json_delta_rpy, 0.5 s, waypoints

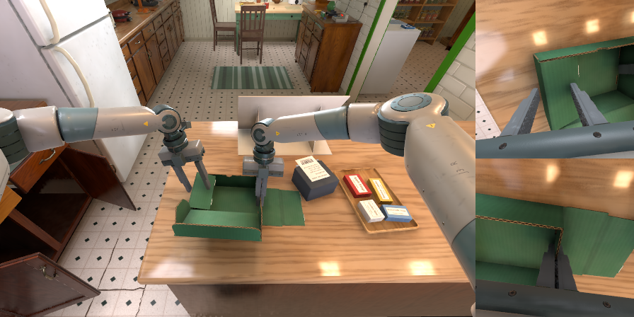R 575 -42 24, -31 0 -95, 0 -100 0, 2. L 587 173 76, -14 -26 -95, 2 -96 26, 60. Base. Camera 134 8 663, 71 5 -70, 7 -100 0

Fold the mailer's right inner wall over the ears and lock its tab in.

{"right": {"position": {"x": -1.2, "y": -0.8, "z": -12.4}, "rotation": {"roll": 0.3, "pitch": 0.2, "yaw": 0.3}, "grip": 0.00}, "left": {"position": {"x": 1.2, "y": -6.4, "z": -16.5}, "rotation": {"roll": 3.7, "pitch": 3.3, "yaw": -0.4}}}
